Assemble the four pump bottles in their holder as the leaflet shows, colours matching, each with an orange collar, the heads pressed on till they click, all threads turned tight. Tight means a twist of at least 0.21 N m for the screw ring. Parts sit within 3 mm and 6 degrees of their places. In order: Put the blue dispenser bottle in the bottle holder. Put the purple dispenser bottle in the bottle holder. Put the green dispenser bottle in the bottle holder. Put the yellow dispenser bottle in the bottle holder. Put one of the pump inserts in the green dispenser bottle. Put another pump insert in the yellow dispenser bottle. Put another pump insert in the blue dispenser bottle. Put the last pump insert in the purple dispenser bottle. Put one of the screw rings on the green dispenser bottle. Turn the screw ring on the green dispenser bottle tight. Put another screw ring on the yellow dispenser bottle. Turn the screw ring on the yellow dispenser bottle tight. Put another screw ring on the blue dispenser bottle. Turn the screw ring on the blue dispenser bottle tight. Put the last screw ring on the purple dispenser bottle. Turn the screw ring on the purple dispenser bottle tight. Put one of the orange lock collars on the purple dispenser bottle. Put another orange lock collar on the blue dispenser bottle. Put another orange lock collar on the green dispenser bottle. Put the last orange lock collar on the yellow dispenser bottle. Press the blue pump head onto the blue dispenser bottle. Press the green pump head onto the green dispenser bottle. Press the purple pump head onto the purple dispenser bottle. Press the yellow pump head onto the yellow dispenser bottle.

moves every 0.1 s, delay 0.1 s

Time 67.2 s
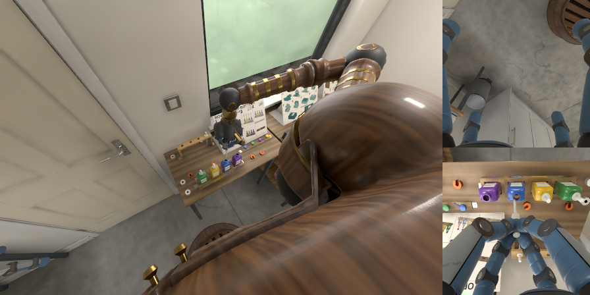C555 R508657362499600501404499527005t500488680i512500680m500513680r486500679e609558365 L347637226500600500582500557195t500610679i610500679m500390679r390500679e369608134 E465555

hold
hold
hold
hold
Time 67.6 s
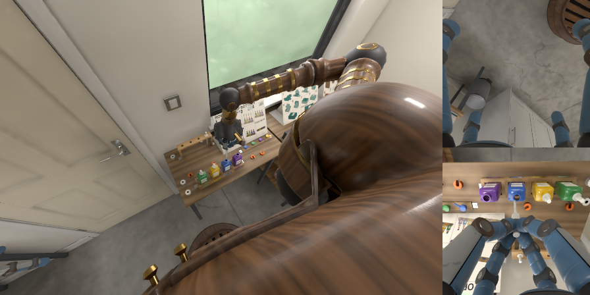C555 R509657361500600501404500527006t500488680i512500681m500514680r486500679e609558365 L347636226500600500582500557195t500610679i610500679m500390679r390500679e370608134 E465555

R501500499
hold
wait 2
R501501499498500501500
R500503499496500501500
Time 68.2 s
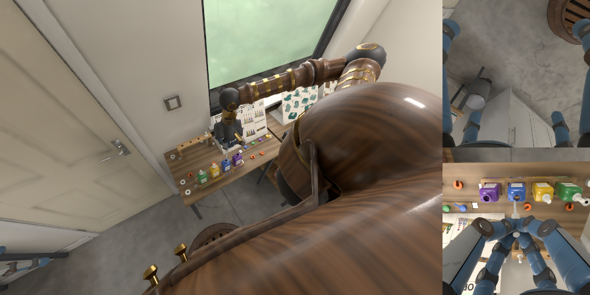C555 R509657361500600501404500527006t500488680i512500681m500514680r486500679e609558365 L347636226500600500582500557195t500610679i610500679m500390679r390500679e370608134 E465555

R500507499
R501512500498500500500
R501520500
R501527499
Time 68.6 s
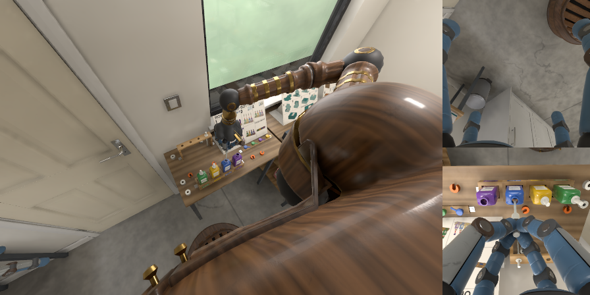C555 R509660361499600496404500527006t500488680i512500681m500514680r486500679e609561365 L347636226500600500582500557195t500610679i610500679m500390679r390500679e370608134 E465555

R501534499i487500493m502488494r509499495e496522503
R501539499t500509495i486500492m502487493r510499494e494525503
R501537499t500510495i485500491m502485492r512499494e496524502
R501531499t500510494i484500490m502485491r512499493e496521501
